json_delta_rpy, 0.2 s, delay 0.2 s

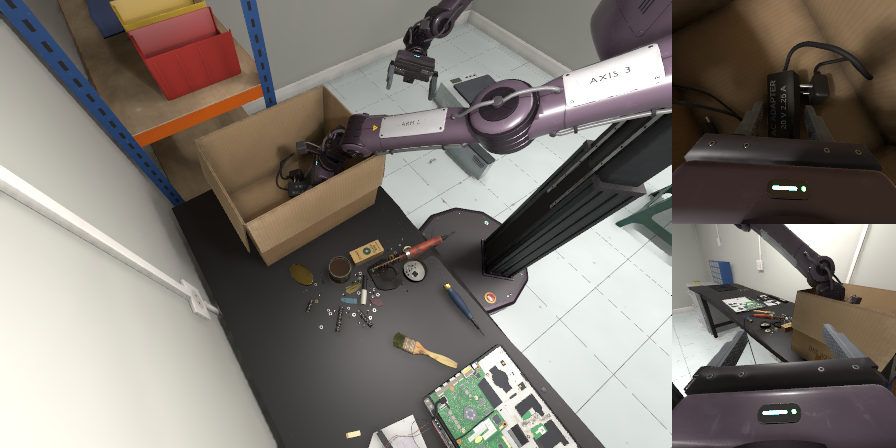R 444 -114 977, 0 100 -7, 99 1 14, 110. L 689 138 802, 49 9 -87, 17 -99 0, 58. Camera 509 639 1530, 9 -47 -88, -98 -19 0

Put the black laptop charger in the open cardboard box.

{"left": {"position": {"x": 0.1, "y": -0.2, "z": 6.4}, "grip": 0.56}}
